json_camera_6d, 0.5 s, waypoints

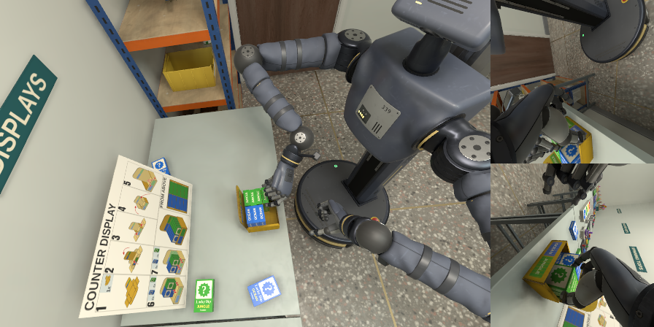R 73 105 784, -61 45 65, 10 86 -50, 35, tips 15 13 124, 15 80 125, 6 45 63, -10 42 56, -22 42 51. L 227 188 743, -62 36 69, -43 58 -69, 43, tips 15 -7 124, 15 -86 126, 6 -43 74, -10 -40 66, -22 -39 59. Base. Camera 829, -11 -49 -87
{"right": {"position": [0.073, 0.105, 0.784], "rotation": [0.782, 0.245, 0.573, 0.101, 0.857, -0.505], "gripper": 0.035, "thumb": [0.015, 0.013, 0.124], "index": [0.015, 0.080, 0.125], "middle": [0.006, 0.045, 0.063], "ring": [-0.010, 0.042, 0.056], "little": [-0.022, 0.042, 0.051]}, "left": {"position": [0.227, 0.188, 0.743], "rotation": [0.651, 0.731, 0.204, -0.434, 0.579, -0.690], "gripper": 0.043, "thumb": [0.015, -0.007, 0.124], "index": [0.015, -0.086, 0.126], "middle": [0.006, -0.043, 0.074], "ring": [-0.010, -0.040, 0.066], "little": [-0.022, -0.039, 0.059]}, "base": [0.000, 0.000, 0.000]}

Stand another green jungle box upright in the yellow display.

{"right": {"position": [0.072, 0.105, 0.784], "rotation": [0.778, 0.246, 0.579, 0.102, 0.859, -0.501], "gripper": 0.043, "thumb": [0.014, 0.007, 0.124], "index": [0.015, 0.086, 0.125], "middle": [0.006, 0.044, 0.068], "ring": [-0.010, 0.042, 0.060], "little": [-0.021, 0.040, 0.054]}, "left": {"position": [0.226, 0.187, 0.742], "rotation": [0.650, 0.732, 0.205, -0.433, 0.578, -0.691], "gripper": 0.043, "thumb": [0.015, -0.007, 0.124], "index": [0.015, -0.087, 0.126], "middle": [0.006, -0.043, 0.074], "ring": [-0.010, -0.041, 0.065], "little": [-0.021, -0.039, 0.059]}, "base": [0.000, 0.000, -0.001]}
